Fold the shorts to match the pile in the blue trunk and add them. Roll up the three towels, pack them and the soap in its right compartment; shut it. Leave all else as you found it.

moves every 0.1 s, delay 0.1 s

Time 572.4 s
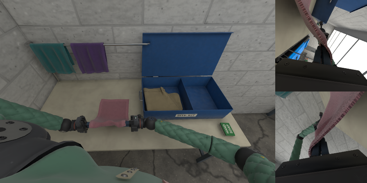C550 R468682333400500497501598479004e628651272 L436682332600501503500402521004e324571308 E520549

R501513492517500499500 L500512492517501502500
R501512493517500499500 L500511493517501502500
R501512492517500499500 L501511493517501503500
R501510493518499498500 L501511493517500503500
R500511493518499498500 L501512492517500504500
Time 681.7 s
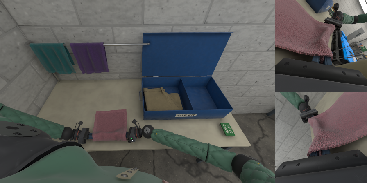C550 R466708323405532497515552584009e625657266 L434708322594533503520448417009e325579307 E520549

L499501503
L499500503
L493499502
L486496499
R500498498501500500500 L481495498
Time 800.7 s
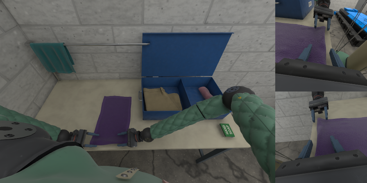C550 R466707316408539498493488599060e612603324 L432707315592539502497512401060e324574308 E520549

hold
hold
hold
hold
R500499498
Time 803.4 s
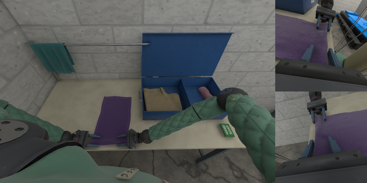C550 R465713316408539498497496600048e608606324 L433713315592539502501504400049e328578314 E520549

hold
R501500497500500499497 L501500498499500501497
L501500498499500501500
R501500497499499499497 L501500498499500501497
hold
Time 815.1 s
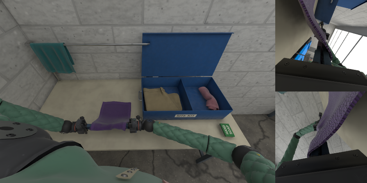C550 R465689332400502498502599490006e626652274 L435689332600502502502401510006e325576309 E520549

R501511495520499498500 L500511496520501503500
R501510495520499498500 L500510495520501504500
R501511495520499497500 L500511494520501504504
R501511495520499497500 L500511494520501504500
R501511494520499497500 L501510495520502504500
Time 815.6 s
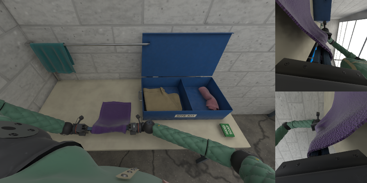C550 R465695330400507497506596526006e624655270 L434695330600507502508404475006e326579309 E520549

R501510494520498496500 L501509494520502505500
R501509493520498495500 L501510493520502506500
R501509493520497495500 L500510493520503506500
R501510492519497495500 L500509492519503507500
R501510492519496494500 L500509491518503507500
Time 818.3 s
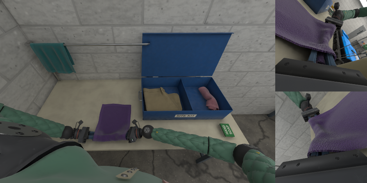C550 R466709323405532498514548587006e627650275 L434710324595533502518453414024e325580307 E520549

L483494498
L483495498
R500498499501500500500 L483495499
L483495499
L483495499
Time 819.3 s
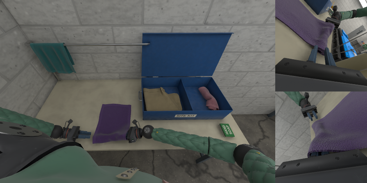C550 R466709323405532498514547587005e628650275 L417706323595533502518453414024e322571303 E520549

R504498498 L527485488500500509500
R504499498 L526488490500500507500
L525494493500500505500
L523500495500500504500
L521505497
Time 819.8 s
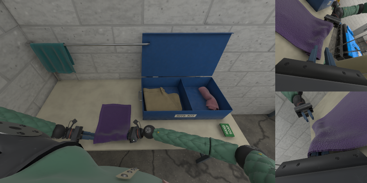C549 R468709323405532498514547587005e628650275 L427701319590544502524455414024e320566302 E520549

L518507499
L514511499
R501498499 L510513499
L506514498
R501499499500500500510 L504514498e506515508
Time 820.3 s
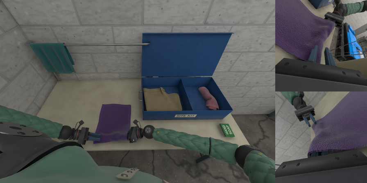C550 R468709323405532498514547587005e629649274 L436706319589546502525455414024e322573304 E520549

R501500501500500500507 L502509499
R501501503501500500519
R501501504
R503501503
R509498502
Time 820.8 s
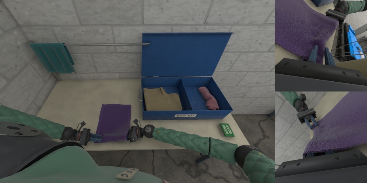C549 R468709324405533498514547587024e628650275 L437710319589545502525455414023e324577306 E520549

R517496500500500500500e509495497
R521494500
R521494500
R521494499
R521494499
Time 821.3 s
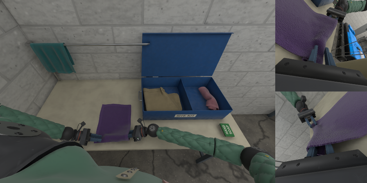C549 R476708325405533498514547587024e633648272 L436710319589545502525455414023e324577307 E520549

R521494499
R521495499
R521495500
R520495500
R513496499
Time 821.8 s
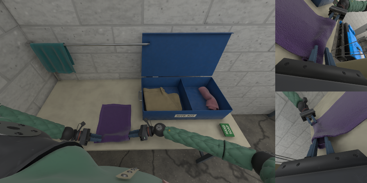C549 R486706325406533498515547587024e641645266 L436710319589545502525455414023e323577307 E520549

hold
hold
hold
hold
R500489497493502500500 L497491497497499500500
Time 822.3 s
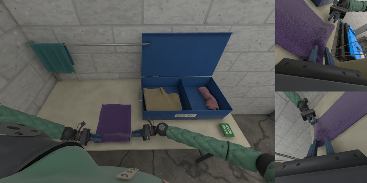C549 R489705326405533498514547587024e643644265 L436710319589545502525455414023e323577307 E520549

R501481495485505500500 L494481496493497500500
R501479495475509498500 L492477496486493500500
R501483496467512497500e508467533 L493477497480490499500
R500486497460514496500e505462540 L494479499473487497500
R500491497457516496500e502463540 L494483501467484495500
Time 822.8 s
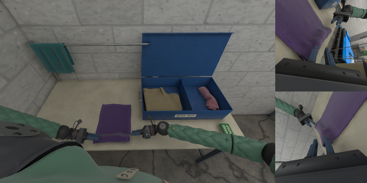C550 R490698324406534498527576559024e647634273 L433701318590545502533437430024e321569304 E520549

R500494497456517497500 L496487501463483494500
R501495497454518497500 L496489501459482494500
R500497496454518498500 L498492501456481496500
R499497497455518499500 L498495500454481497500
R498498496454518499500 L499497500453480498500
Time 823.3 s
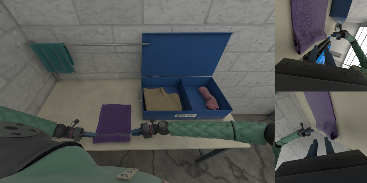C550 R489695323407538498537590476024e648618288 L431696319593538502538407500024e320565302 E520549

R497498496454518499500 L499498499452480499500
R496498496454518499500 L499498499452480499500
R495498497455518499500 L499498499452481499500
R495498497455518499500 L499498499452481499500
R495498497456518499500 L500498499452481499500
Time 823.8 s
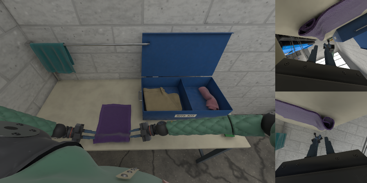C550 R487695322407537498518539410024e645612296 L430695319593537502521444580024e320564302 E520549

R496499497455518499500 L500499499451480499500
R496499498455518499500 L500499499451480499500
R495499498455518499500 L500499499451480499500
R494498499455518499500 L500498499451480499500
R494499498455518499500 L501498499452481499500
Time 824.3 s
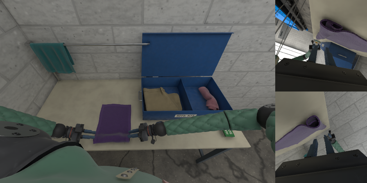C550 R484695321407537498486460409024e641607303 L430695320593537502487526596024e320564302 E520549

R495499499455518499500 L501499498452481499500
R494499499455518499500 L501499498452480499500
R494499499455518499500 L501499498451480499500
R493499498456518499500 L501499499452480499500
R494499498457517499509 L502499499452481499507
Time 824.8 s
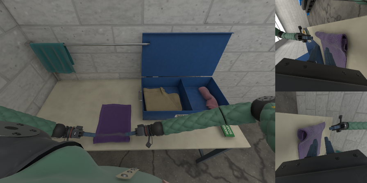C550 R481695321407537498464410474024e636603309 L430695319593537502464587533024e320564301 E520549

R494499499456518499500 L503499499452481499500
R493499499456518499532 L504499499453481499533
R493500498456518498500 L505500499453480500500
R493501498457518498524 L507501498454481500526
R492503498457518498500 L510502498455481500500
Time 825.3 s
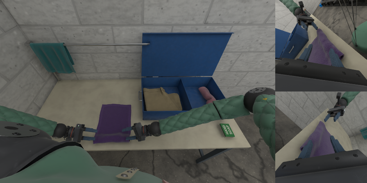C550 R478695321408538498467424556070e629598317 L432696320592538502469578446067e320565302 E520549

R492505499458517498500 L511504499457482500500e505509510
R492509499464515499500 L510509499462484500500
R492513498470513499500 L510514500465485500500
R494514497480509499500 L509515499475489500500
R497510498489505500500 L504510499487494500500
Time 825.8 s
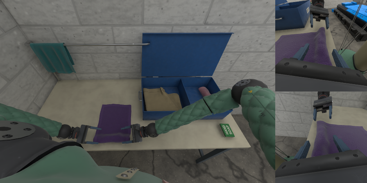C550 R474701320408539498488476596078e618594325 L437701320592539502491525404078e323570306 E520549

R498508498493503500500 L504508498492497500500e506510510
R499508498494502500500 L504508497494497500500e509507517
R498507498495502500500 L503508499495497500500e510506519
R499503499 Le508504514
R500500499499501500500 L501501499499500500500
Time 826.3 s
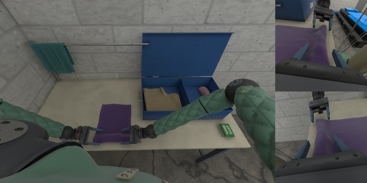C550 R472705320408539498493488599078e612595327 L438705320592539502498512401078e326574311 E520549

hold
hold
hold
R500500498 L500500499
R499504499499500500500 L501504499498499500500
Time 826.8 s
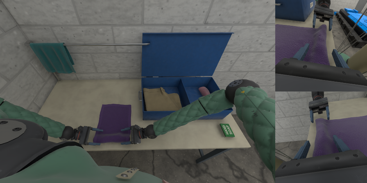C550 R472705320408539498493489599078e613596326 L438706319592539502497511401078e326574312 E520549

R499508499497501500500 L502508499497498500500
R499511499496502500500 L502511499497498500500
R499512498497502500500 L502511499497499500500
R499511498497501500500 L502511499496499500500e510510514
R499510498497501499500 L503510499496499500500e511509516
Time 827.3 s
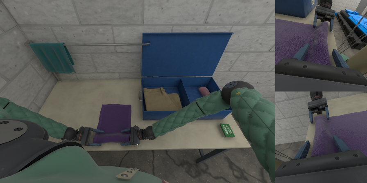C550 R471711320408539498495494600078e610598326 L439711319592539502500506400078e328578315 E520549

R499506499 L502506499498499500500
R500502498499501500500
L500499498
R500499498500500500494 L501499498500500500494
hold
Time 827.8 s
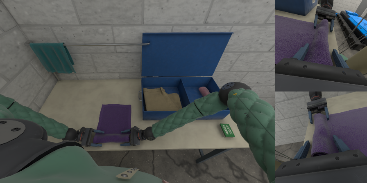C550 R471713320408539498496497600078e608600327 L439713319592539502501503400078e331580318 E520549

R500499499500500500494 L501499499500500501494
R501499499500500500494
R501499499500500500494 L500499499500500500494
R501499498500500500494
R500499498500500500494
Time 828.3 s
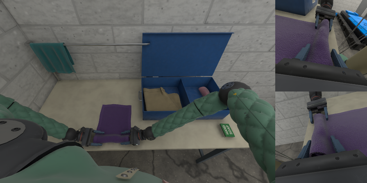C550 R471713320408539498496496600060e608600327 L439713319592539502501504400066e331579318 E520549

R500499498499500500494 L501499499500500500494
R500499499499500500494
R500499499500500500494 L501499498500500501494
R501499499500500499494
R501499498500500499494 L501499499500500500494
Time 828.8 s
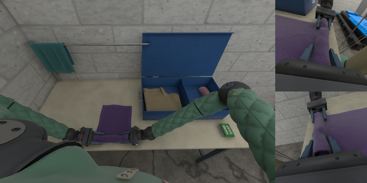C550 R471713320408539498496496600045e607599327 L439713319592539502501504400054e331579318 E520549

R501499498500500500494
R500499498500500500494 L501500499499500500494
R500499499500500500494
R500499499500500500494 L500499498500500500494
R500499498500500500494
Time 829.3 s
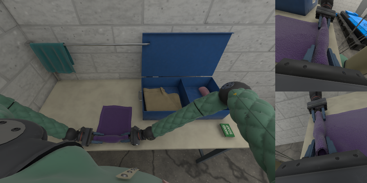C550 R471713320408539498496496600031e608600327 L439713320592539502501503400037e331580318 E520549

R500499498500500500494 L501500498500500501494
R501499498500500500494
R501499499500500500494 L501500499500500501494
R501499499500500500494
L500500499500500500494
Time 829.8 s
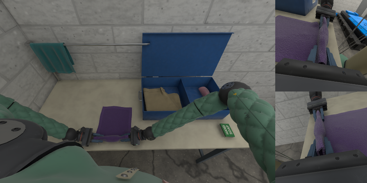C550 R471713320408539498496496600020e608600327 L439713320592539502501504400027e331580318 E520549

R501500499500500499494
L500500498500500500494
R501500499500500500494
L500500499500500501494
hold
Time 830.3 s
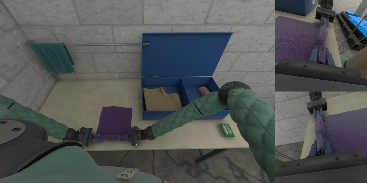C550 R471713320408539498496497600016e607599327 L439713320592538502501504400019e331580318 E520549

L500500498500500501494
R501500499500500499494
L500501499500500501494
L500501499
hold
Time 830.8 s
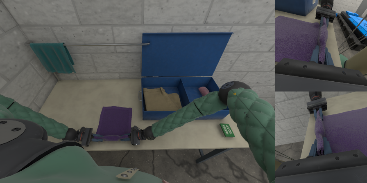C550 R471713320408539497496497600016e607599327 L439713320592539503501503400016e330580318 E520549

hold
R501488501505499505500 L500490500505502496494
R501477503510497510500 L500479502510504491500
R500474504513496512500e500492503 L500475505513505489500
R499477505515495512500e497495503 L501477506515505490495
R499481506516495511500e498500501 L502480507517504490495
R499484507517496510504e500503499 L502483507518504491500
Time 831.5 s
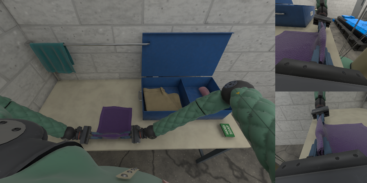C550 R471704322403526498493480598016e610598327 L439704322597526502497520402013e329578316 E520549

R500486507518497508500 L501486507518504493500
R500488507519497507500 L501488506519503494500
R500489507520497506500e505509494 L500490506520502495504
R500490507520498506500e510516488 L500490507520502495500
R500492506519498505504e509517488 L499491507519502496500
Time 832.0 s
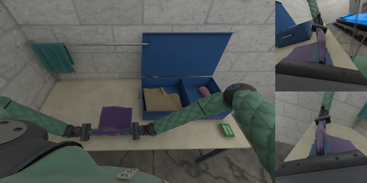C550 R470697327401512497491449585015e613600324 L439698326599513503496551414013e329578315 E520549

R501492506520498505500e505512492 L500492506520502496500
R500492507521498505500e501509495 L499492506521502496500
R500492507520499504500 L499493506520502497500
R499493506520499504500e506516488 L499493506520501497500
R500494505521500504500e508520485 L499493506520501497500
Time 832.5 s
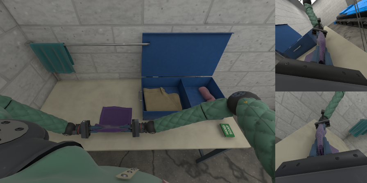C550 R470694331400505497494422562014e618607319 L439694330600505502497578438012e329579315 E520549

R500495504521500503500e505517488 L499493504521501498500
R500494503521500503500e502511493 L499494503521500498500
R500494502521499502504e500508495 L499495503521500499500
R500494501521500502500e501508495 L499495502521500499500
R500494501521500501500e501508495 L499494501521500500500
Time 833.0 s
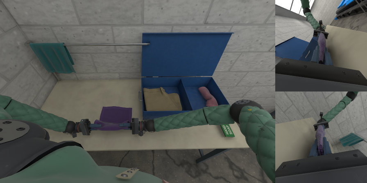C550 R469692333400501498499405530014e622615312 L438692333600501502500595470012e329579315 E520549

R500495500521500501500e502508494 L499494499521500500500
R501494499521500501500 L499494499521500501500
R500495498521500501500 L499495498521500501500
R500495498521500501500 L499495498520501500500
R500495499521500500500 L499495498520501500500
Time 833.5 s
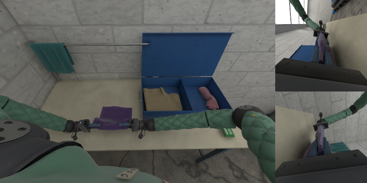C550 R468690334400500498500400493013e625619308 L438690333600500503499600507012e327577313 E520549

R501495499521500500500 L499495499521500501500
R500495498521500501500 L499495498521500501500
R500495498521500501500 L500495498521500500500
R501495497521500500500 L500495498521500500500
R501495498521500500500 L500495498521500501500
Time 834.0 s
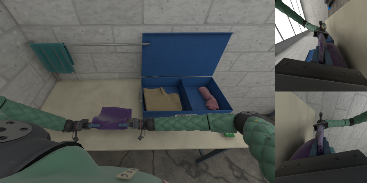C550 R468688334400500498501409458013e627623303 L437688333600500502499591542012e326576311 E520549

R500495498521500501500 L500495498521500501500
R500495499522500501500 L499495498521500501500
R500496498521500501504 L499496498521500500504
R500496498521500501500 L499496498521500500500
R501496498521500500500 L500496498521500501500
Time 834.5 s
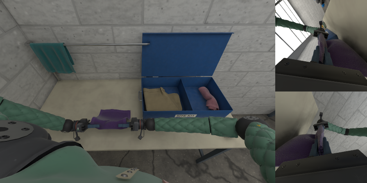C550 R468686334400500498502431428013e629627298 L437686333600500502498569572012e325575310 E520549

R501496498521500500500 L500496498520500501500
R501497498521500501500 L500497498521500501500e502500504
R501497498521500501500 L500497498521500500500
R501497498521500500500 L500497498521500501500
R500498497522500500500 L500498498521500501500
